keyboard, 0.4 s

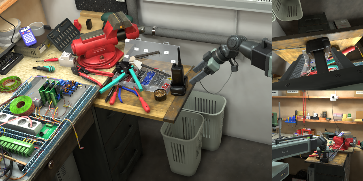R 114 1167 1522, -68 71 20, -29 0 -96, 75. Camera 1255, -8 62 78, 99 12 0

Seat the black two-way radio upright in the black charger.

> d37 s11
